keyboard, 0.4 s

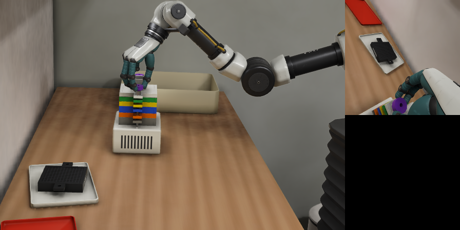R -77 416 1598, 0 100 1, -81 1 -59, 19, tips 15 30 124, 24 64 125, 5 64 124, -9 40 59, -21 40 53. Base. Camera 623, 1 30 95, 100 -5 0

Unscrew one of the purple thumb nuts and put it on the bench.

> a2 q25 z2 thumb -1 -20 6 index 2 14 4 middle 0 9 3 ring 0 0 1
